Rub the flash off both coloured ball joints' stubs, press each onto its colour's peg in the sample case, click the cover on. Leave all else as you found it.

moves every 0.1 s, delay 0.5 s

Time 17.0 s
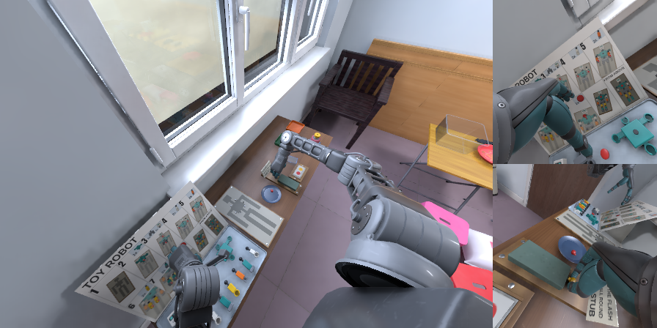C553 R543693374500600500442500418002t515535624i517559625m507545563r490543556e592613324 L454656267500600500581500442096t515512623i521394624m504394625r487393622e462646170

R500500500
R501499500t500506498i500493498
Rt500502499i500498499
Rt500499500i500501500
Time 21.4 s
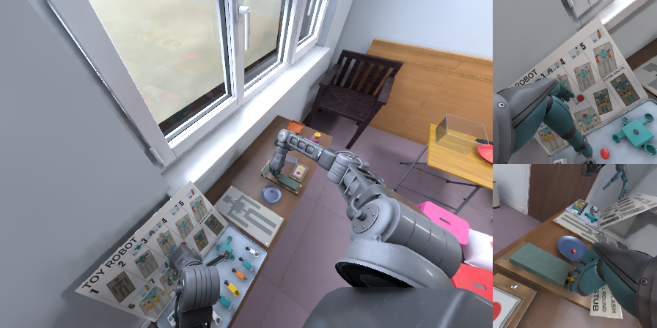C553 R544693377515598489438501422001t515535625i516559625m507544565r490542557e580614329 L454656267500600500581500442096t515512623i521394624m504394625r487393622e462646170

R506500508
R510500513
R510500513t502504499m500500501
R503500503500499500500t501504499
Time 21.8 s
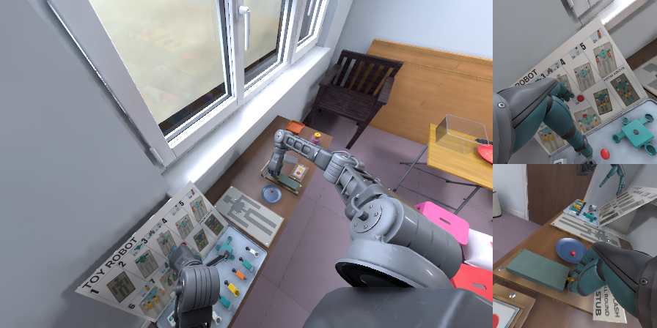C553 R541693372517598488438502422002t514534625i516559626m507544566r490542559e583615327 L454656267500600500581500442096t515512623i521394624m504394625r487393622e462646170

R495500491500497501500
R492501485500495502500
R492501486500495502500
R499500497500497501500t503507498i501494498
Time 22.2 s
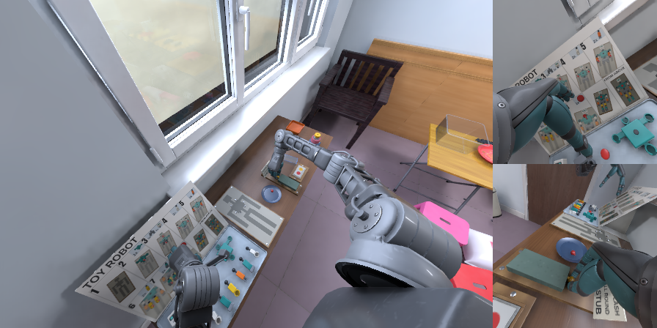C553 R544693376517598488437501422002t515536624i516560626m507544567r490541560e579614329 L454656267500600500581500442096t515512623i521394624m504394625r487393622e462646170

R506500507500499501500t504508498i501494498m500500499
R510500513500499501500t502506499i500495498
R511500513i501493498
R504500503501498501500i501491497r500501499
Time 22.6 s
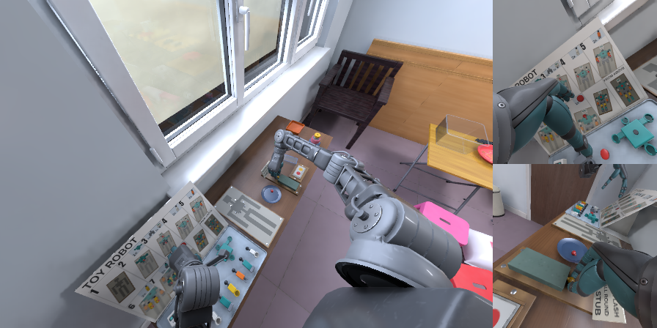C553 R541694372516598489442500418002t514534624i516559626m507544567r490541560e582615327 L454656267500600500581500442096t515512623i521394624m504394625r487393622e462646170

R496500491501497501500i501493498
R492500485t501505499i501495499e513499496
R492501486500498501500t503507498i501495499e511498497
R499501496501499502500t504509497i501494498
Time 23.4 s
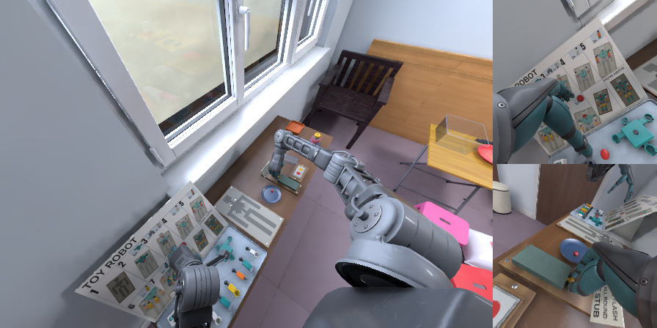C553 R542693372514599491447500415003t514534625i516558626m507544567r490542559e583614328 L454656267500600500581500442096t515512623i521394624m504394625r487393622e462646170

Rr500501498
Rt501509497
hold
hold
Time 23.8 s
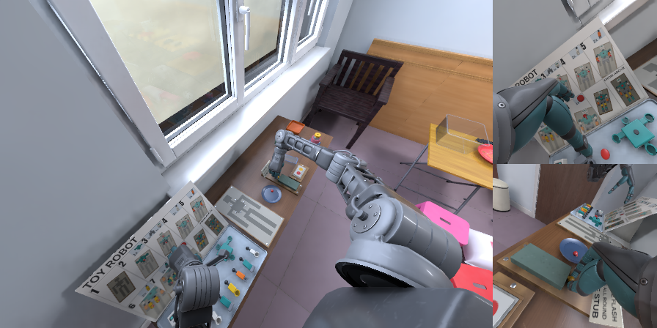C553 R544693376510599492446499416001t516536624i515560626m507544565r490542558e582613328 L454656267500600500581500442096t515512623i521394624m504394625r487393622e462646170

R499501493503500503500
R495501487505499507500
R494501484506499508500
R494501485505499508500
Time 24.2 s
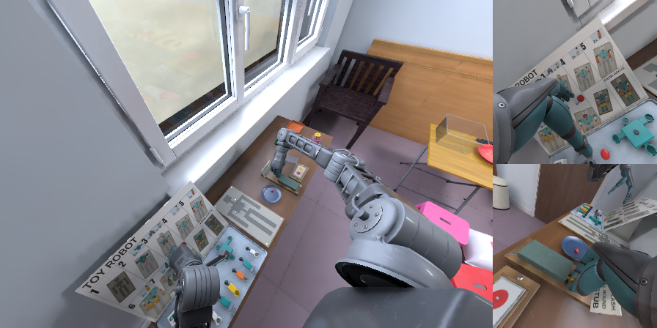C553 R545693377510599493445499416001t516536624i516559626m507544564r490543556e582613329 L454656267500600500581500442096t515512623i521394624m504394625r487393622e462646170

R500500494503500506500
R507501506501500503500
R510501513501500502500t505512497i502491497m500501499
R510501512
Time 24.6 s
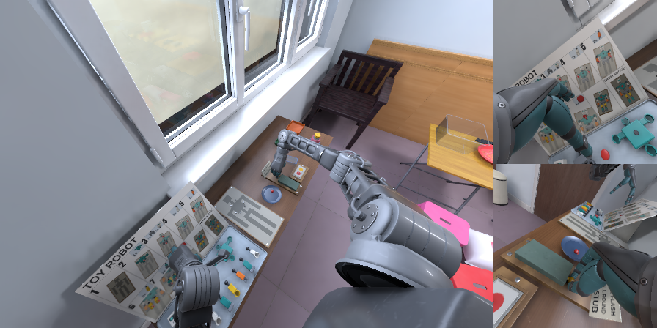C553 R543694374502600499447501415002t514534624i516558625m507544564r490543556e590613325 L455656267500600500581500442096t515512623i521394624m504394625r487393622e462647170

R505500502501501502500
R498501491502501503500t501508497
R494501485503501503500
R494501485502501503500
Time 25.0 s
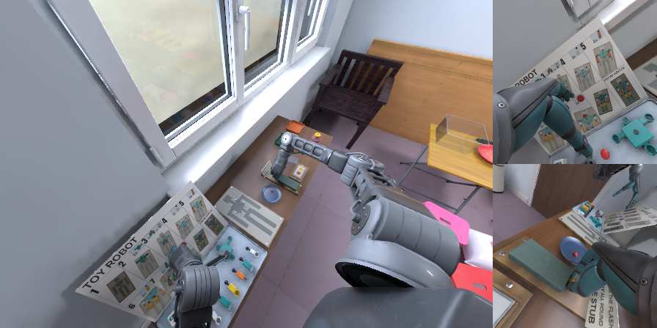C553 R544693375496600503447500415001t515535624i516558625m507545563r490543556e593612325 L454656267500600500581500442096t515512623i521394624m504394625r487393622e462646170

R499501494501502504500t505511497i500491497
R506501505501503503500
R511501512501504502500
R511501512501504502500
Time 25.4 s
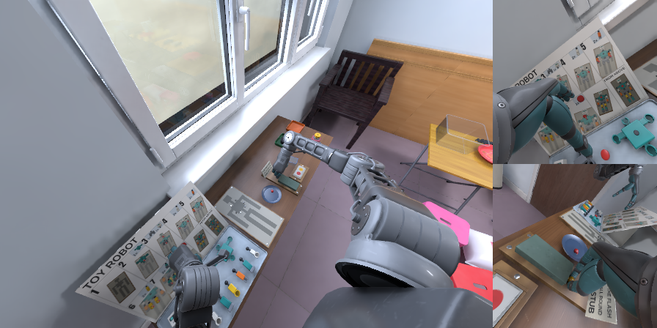C553 R544693374493600505446501416002t514535624i517558625m507545563r490543556e596612322 L455656267500600500581500442096t515512623i521394624m504394625r487393622e462647170

R505501502500503502500
R498501492500503501500t501508498
R493502486500503501500
R493502485500502501500e510497494
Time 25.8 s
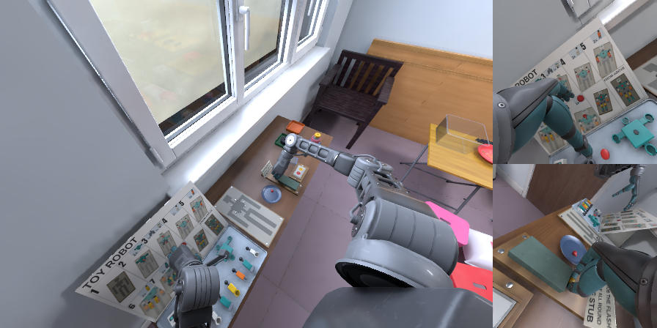C553 R543693374489599508444500417002t515536624i516559626m507545563r490543556e598611321 L454656266500600500581500442096t515512623i521394624m504394625r487393622e462646170

R499501495500502500500
R506501506
R510502512499501499500t504511497
R510502512499501498500
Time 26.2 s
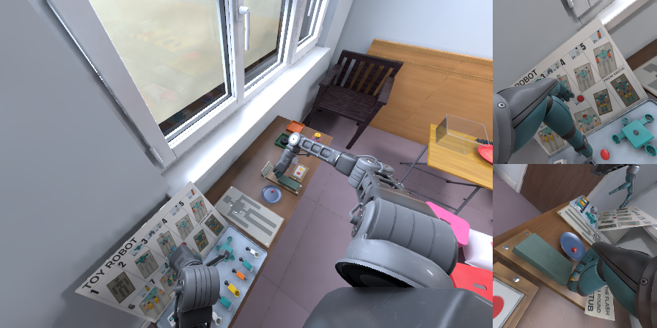C553 R544693374487599509440499420002t515535624i516558625m507545563r490543556e601612319 L454656267500600500581500442096t515512623i521394624m504394625r487393622e462647170

R505502503t500508497
R498502492499500498500
R493502485498499497500
R491502484
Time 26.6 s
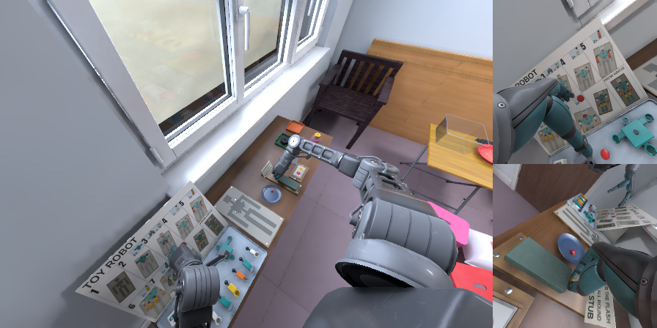C553 R543693374486599510438499422001t516536625i516560626m507545563r490543556e600611320 L454656266500600500581500442096t515512623i521394624m504394625r487393622e462646170

R494501489499499499500t505511497
R498501495
hold
hold
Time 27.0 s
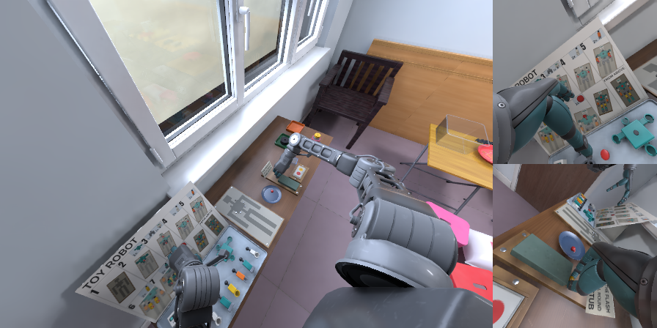C553 R544693374489599508438499422002t514535624i516558625m507545563r490543556e600611320 L455657267500600500581500442096t515512623i521394624m504394625r487393622e462647170

R500500499499500499500
R500499501498499498500t505510498i501493498
R499498504497498497500t505509498
R498497507497498496500t504508498i501493498
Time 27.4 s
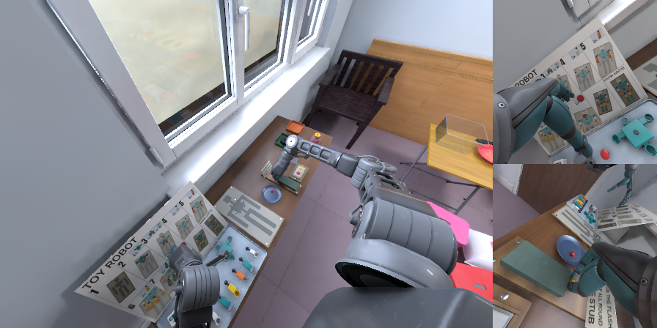C553 R541693372490599507439500421002t514534624i516558625m507545562r490543556e600611320 L454656267500600500581500442096t515512623i521394624m504394625r487393622e462646170

R494497511497498495500t501505498i501495498m499499502r500499501
R491498513497498495500t498505499i500496499m499499503r500499502
R488500513498498496500m500499504r500499503
R489501510499498497500i501496499r500499503
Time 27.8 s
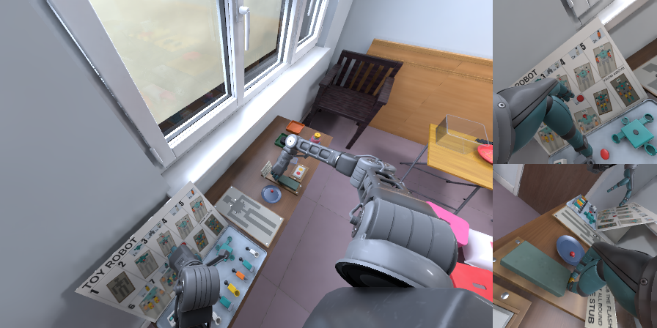C553 R542693372493600505440499420002t516535625i516558626m507545562r490543556e598611322 L454657267500600500581500442096t515512623i521394624m504394625r487393622e462646170

R492502506i501495498m500500502
R496503503
R499503501
R500502501
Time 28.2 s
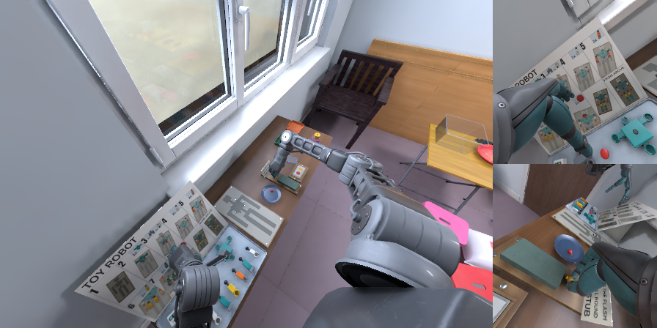C553 R539692376498600501442500419002t516535625i516559626m506544565r490542557e588613326 L454656267500600500581500442096t515512623i521394624m504394625r487393622e462646170

R500502501
R500501500t500504499i500496499m500500501
Rt500501500i500499500m500500501
Rt500499500i500501500m500500499
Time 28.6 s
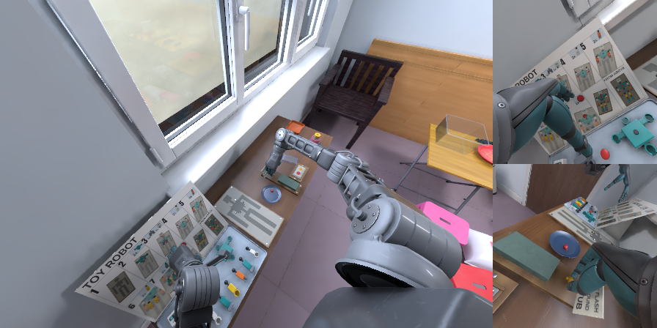C553 R537693379500600500443500418002t515535625i516559625m506544567r490542560e583614327 L454656267500600500581500442096t515512623i521394624m504394625r487393622e462646170

Rt500497500i500503500m500500499
Rt500495500i500505500
Rt500490499i499510500m500499503r500499503
Rt500493499i499506500m500498504r500499504
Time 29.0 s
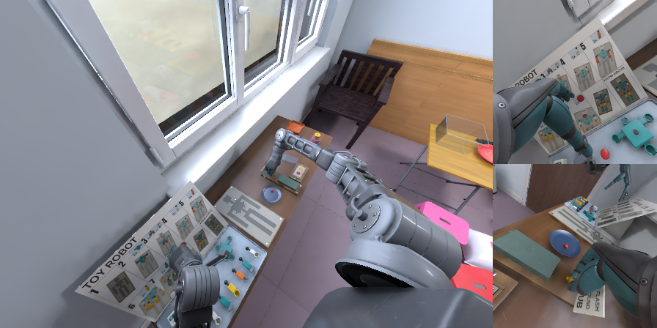C553 R537693379500600500443500418002t515535625i516559625m506544568r490542560e583614327 L454656267500600500581500442096t515512623i521394624m504394625r487393622e462646170

Rm500499504r500499505
Rt500499500m500499503
Rm500500502r500500502
Rm500500502r500500501
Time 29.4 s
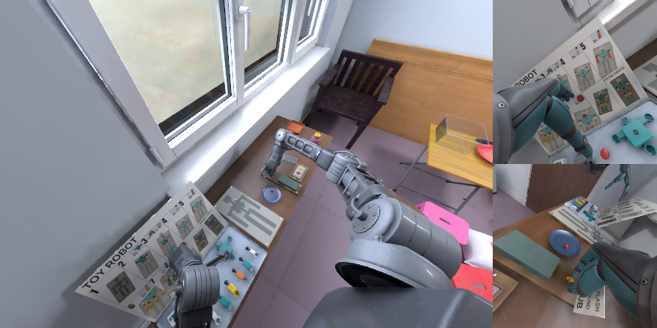C553 R537693379500600500443500418010t515530625i516565625m506544567r490541560e583614327 L454657267500600500581500442096t515512623i521394624m504394625r487393622e462646170

Rt500501500r500500501
Rm500501502
hold
hold
R500498500
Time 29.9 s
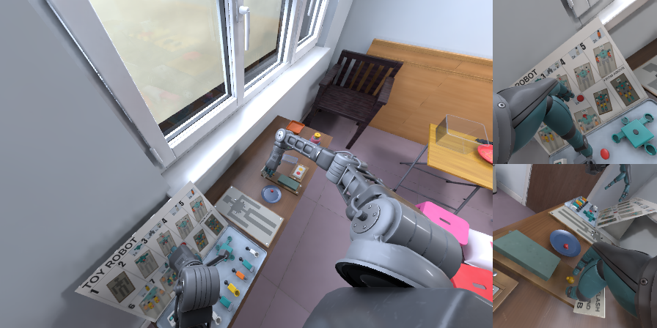C553 R537693379500600500443500418015t515526624i515568625m507543574r490540566e583614327 L454656267500600500581500442096t515512623i521394624m504394625r487393622e462646170

R500496500
R500493500
R500489500t500501500i500499500
R500482498499502500500t501505499i501495499m500500499r500500499
R500475496499504500500t500501500i500499500m499500500r499500500
R500472492500507500500t500504499i500496499r500500499e528482498
R500474488500510500500t499499500i499501500r500500501
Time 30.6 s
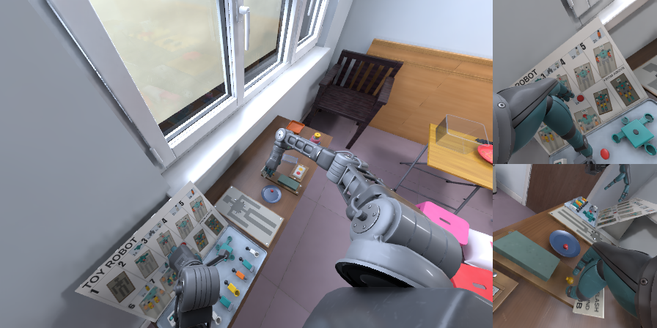C553 R537692379500600500443500418015t515526624i515568625m507543574r490540566e584614327 L454656267500600500581500442096t515512623i521394624m504394625r487393622e462646170

R500483484500514500500t500499500
R498492481500516500500
R498497480500517500500
R498499480500518501500
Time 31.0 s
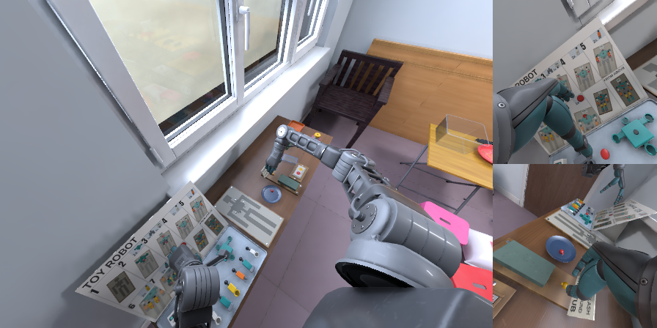C553 R536682377500600500438500422011t515528624i515566625m506543574r490540566e592608327 L454657267500600500581500442096t515512623i521394624m504394625r487393622e462647170

R499500481499518501500
R499501481499518500500
R498504483500515500500
R498509484500512500500
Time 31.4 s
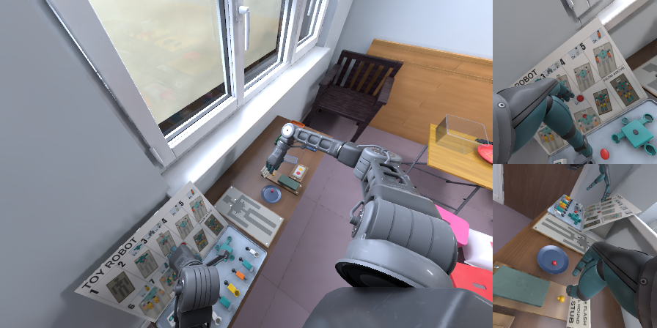C553 R535677369501600500422501437012t515528624i515566625m506543574r490540566e605602322 L454656266500600500581500442096t515512623i521394624m504394625r487393622e462646170

R498515487500508500500
R499520489500505500500e502506493
R499522491500503501500e500506495
R499521492500502500500
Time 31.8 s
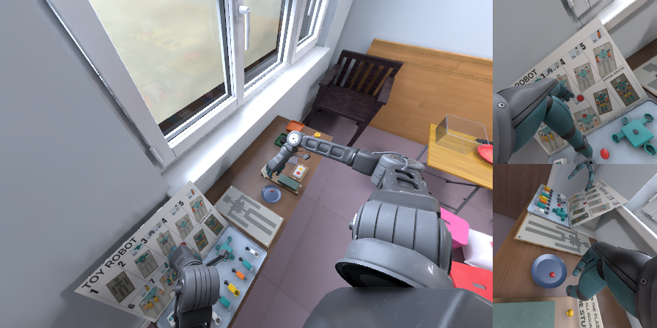C553 R534677362501600500410501457012t515528624i515566625m506543574r490540566e614603313 L454656267500600500581500442096t515512623i521394624m504394625r487393622e462646170

R499516494500502500500
R499510496
R500505498
R501502500
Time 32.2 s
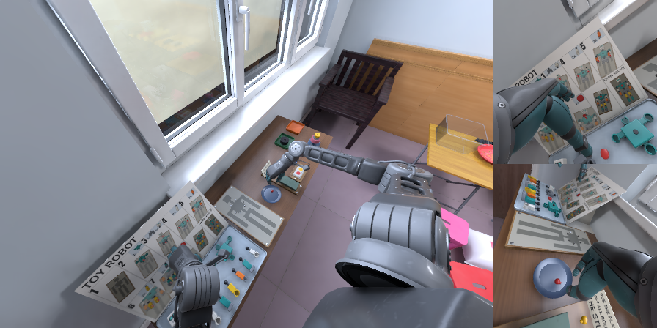C553 R534684357501600499406500467012t515528624i515566625m506543574r490540566e615606310 L454656267500600500581500442096t515512623i521394624m504394625r487393622e462646170

hold
R500500500
hold
hold
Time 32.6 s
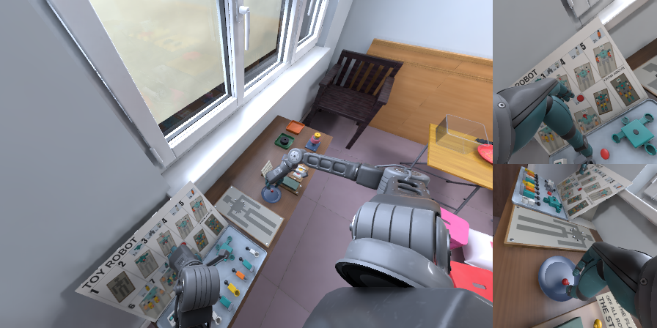C553 R533691354500600499405500469012t515528624i515566625m506543574r490540566e615608309 L454656267500600500581500442096t515512623i521394624m504394625r487393622e462646170

hold
R500502499500499500500
R499503497500498500500
R499505496500497500500
R499507495500497500500
R499508496500497500500
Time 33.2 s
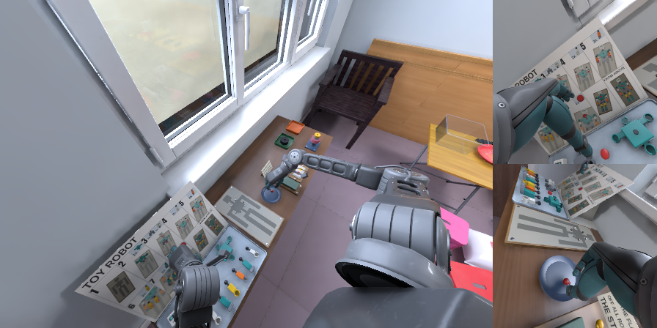C553 R534691354500600499405500469012t515528624i515566625m506543574r490540566e615608309 L454656267500600500581500442096t515512623i521394624m504394625r487393622e462646170

R499507498
R500506499
R500504500
hold
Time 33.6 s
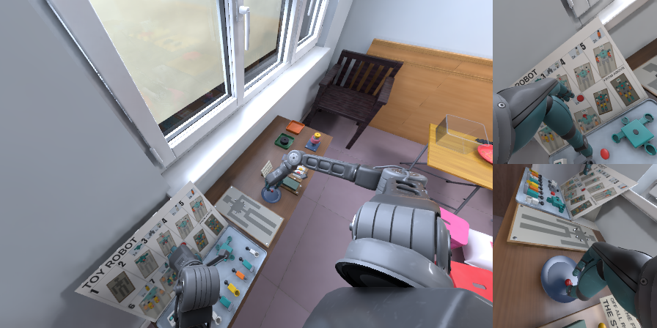C553 R533693353500600499406500466012t515528624i515566625m506543574r490540566e614609309 L454656267500600500581500442096t515512623i521394624m504394625r487393622e462646170

hold
hold
hold
hold
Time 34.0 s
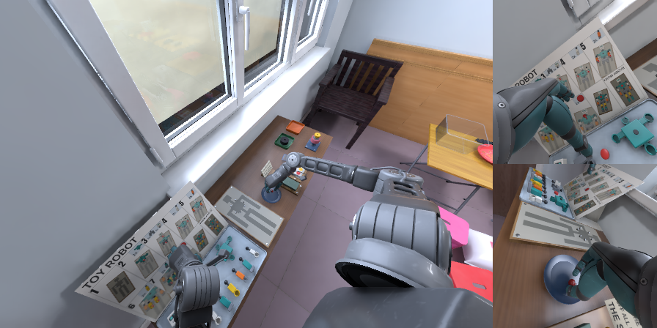C553 R533696352500600499407500464012t515528624i515566625m506543574r490540566e613610309 L454656267500600500581500442096t515512623i521394624m504394625r487393622e462646170

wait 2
R501502500
R501502501
hold
R500501500
Rt500504500i500497500
hold
Ri500496500
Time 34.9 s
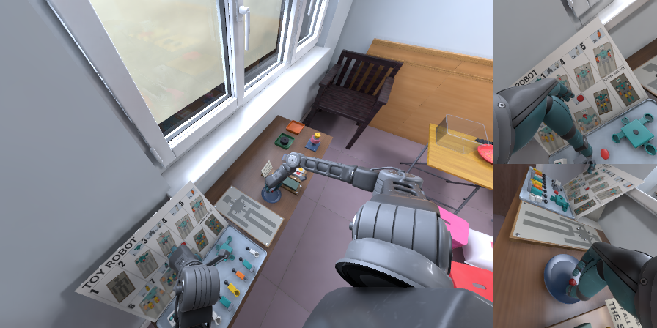C553 R533696352500600500407500464012t515528624i515566625m506543574r490540566e613611309 L454656267500600500581500442096t515512623i521394624m504394625r487393622e462646170

Rt500503500i501496500
Rt500503500i501496500
Ri501496500
Rt500503500i500496500
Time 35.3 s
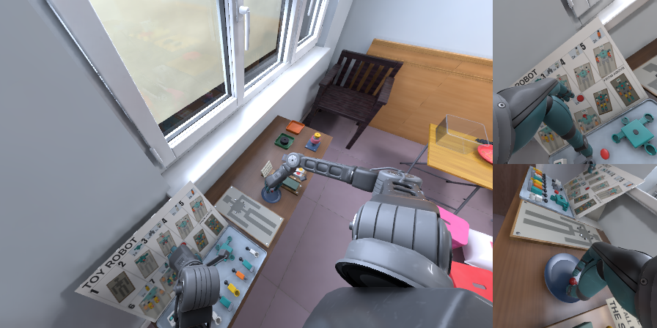C553 R533696352500600500407500464008t515531624i515564625m506543574r490540566e613611308 L454656267500600500581500442096t515512623i521394624m504394625r487393622e462646170

Rt500503500i500495500
Rt500502499i500497499r500500499
Rt500506498i501494497m501500498r500500497
Ri501494497m501500497
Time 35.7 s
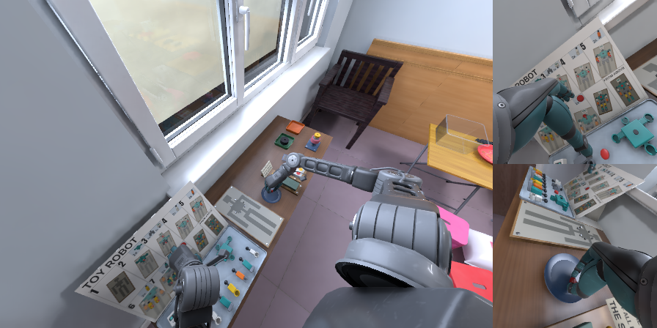C553 R533696352500600500407500464004t515533624i516561626m506543574r490540566e613611308 L454656267500600500581500442096t515512623i521394624m504394625r487393622e462646170

R500498500t501507498i501493498r500500497
R500496500t500505499i500496499m500500497r500500497
R500492500t500504499m500500497
R500490501i500497499r500501498
R500491501
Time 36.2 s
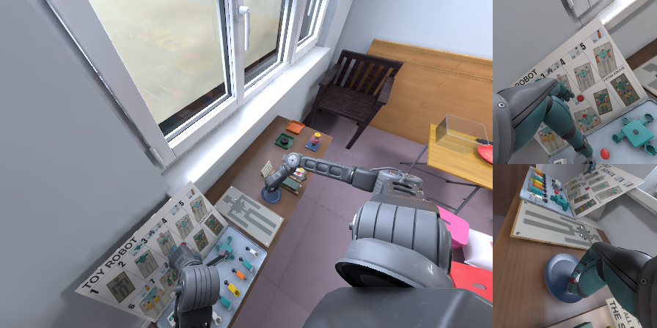C553 R533696352500600499407500464002t515534624i516559625m507543572r490540564e613611308 L454656267500600500581500442096t515512623i521394624m504394625r487393622e462646170

R500494500
hold
hold
hold
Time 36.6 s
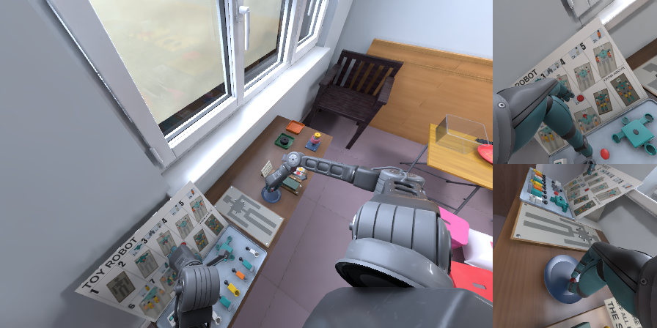C553 R533693352500600500407500464002t515534624i516559625m507543569r490541561e614609309 L454656267500600500581500442096t515512623i521394624m504394625r487393622e462646170

R501497502500505500500
R502493504500511500500
R503490505500519500500
R503489508501526500500e515491487
R504492509501531500500
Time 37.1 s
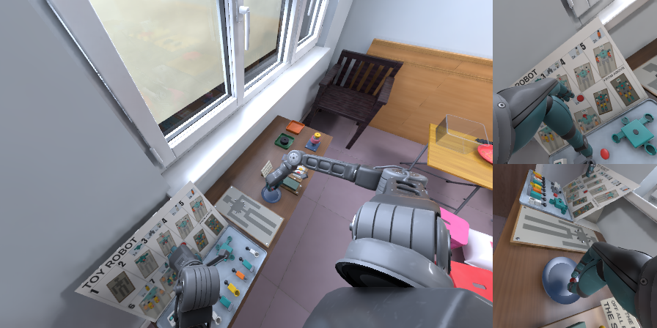C553 R533692352500600500407500464002t515534624i516560625m507543569r490541560e614609309 L454656267500600500581500442096t515512623i521394624m504394625r487393622e462646170

R504495509500533500500
R504498509500533500500
R503500509500533500500t501505499i501496499m500501499
R503500508500534500500t501506499i501495499r500500499e501520474
